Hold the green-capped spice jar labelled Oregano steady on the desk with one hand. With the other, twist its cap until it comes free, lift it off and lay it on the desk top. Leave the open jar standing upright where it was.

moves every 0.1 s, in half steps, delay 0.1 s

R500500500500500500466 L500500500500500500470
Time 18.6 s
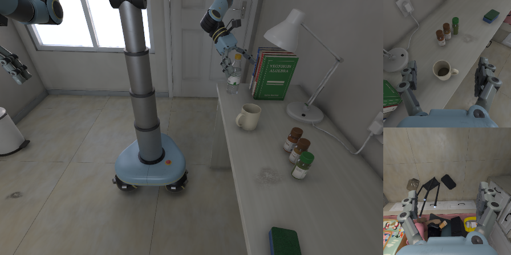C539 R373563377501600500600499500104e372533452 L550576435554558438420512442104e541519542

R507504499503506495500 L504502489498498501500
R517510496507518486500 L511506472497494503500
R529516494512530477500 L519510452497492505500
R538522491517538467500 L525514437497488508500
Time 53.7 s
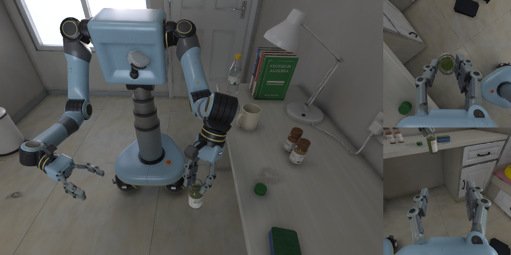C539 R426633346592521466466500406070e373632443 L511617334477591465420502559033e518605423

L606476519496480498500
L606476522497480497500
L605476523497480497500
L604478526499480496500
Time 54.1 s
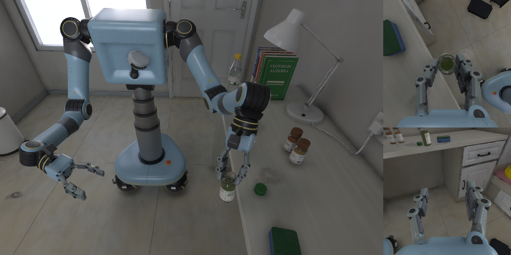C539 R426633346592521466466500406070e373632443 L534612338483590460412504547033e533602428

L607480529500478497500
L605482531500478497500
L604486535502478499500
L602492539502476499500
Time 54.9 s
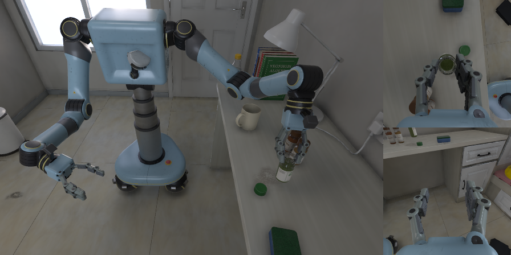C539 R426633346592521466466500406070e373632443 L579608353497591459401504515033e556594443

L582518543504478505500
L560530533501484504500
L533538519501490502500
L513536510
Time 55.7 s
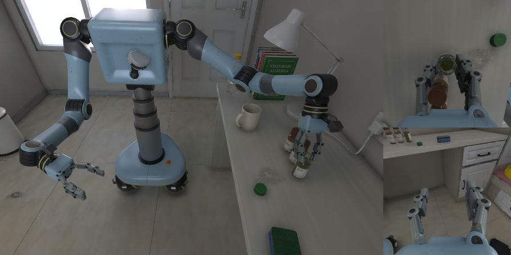C539 R426633346592521466466500406070e373632443 L595618362501592460400500499033e561594451

hold
hold
hold
hold
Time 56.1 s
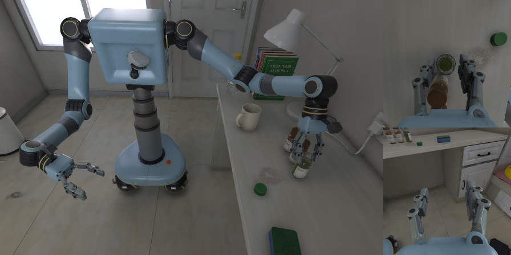C539 R426633346592521466466500406070e373632443 L595620362500592461400500500061e561594451

hold
hold
hold
hold
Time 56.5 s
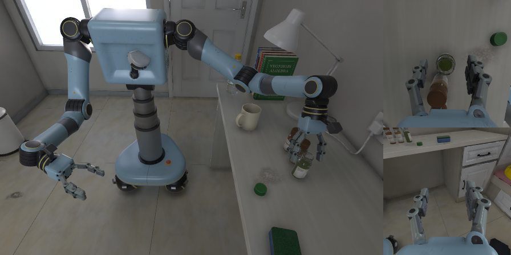C539 R426633346592521466466500406070e373632443 L595620362500592461400500500073e561594451

hold
L501482507
L500464516
R498498501 L501446523
L498440525502500499500
L492440518503496492500
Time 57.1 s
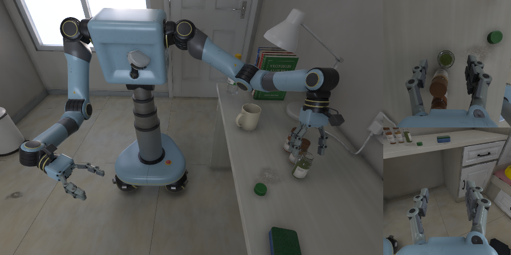C539 R426633346592521466466500406070e373632443 L595611365500592461400500500073e564591453

L485446507507494486500
L482444492
L483438480
L486434481498502504500
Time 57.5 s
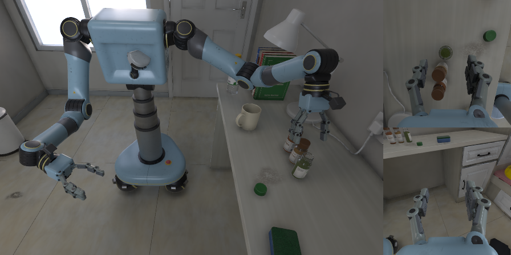C539 R426633346592521466466500406070e373632443 L592599365507593464400506498073e561588446

L488436484497502508500
L492446488495502510500
L495460491495502507500
L498478494497502503500
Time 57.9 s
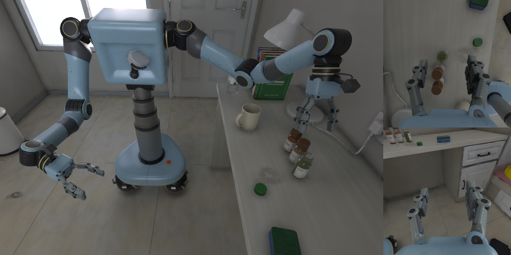C539 R426633346592521466466500406070e373632443 L590587362501592461400501499073e558581440

L499492498
hold
hold
hold
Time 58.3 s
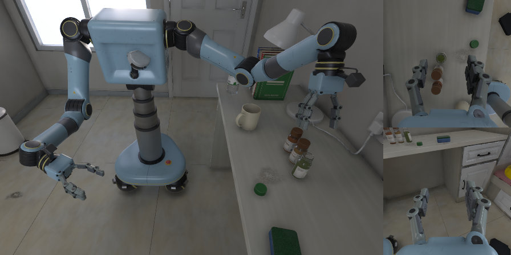C539 R426633346592521466466500406070e373632443 L590585361500592461400500500073e558580439

hold
hold
hold
hold
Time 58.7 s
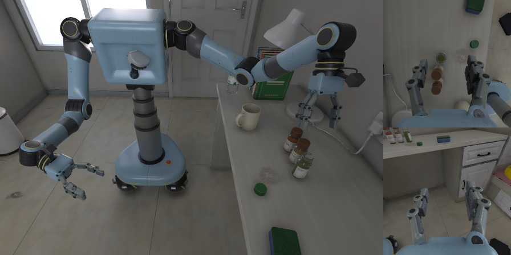C539 R426633346592521466466500406070e373632443 L590585361500592461400500500073e558580439

hold
hold
hold
hold
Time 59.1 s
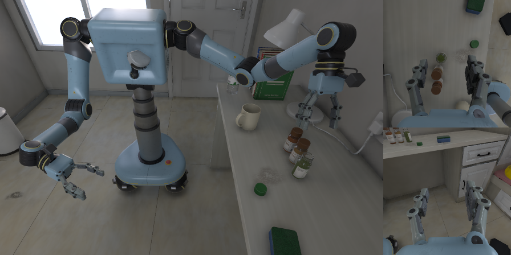C539 R426633346592521466466500406070e373632443 L590585361500592461400500500073e558580439

done
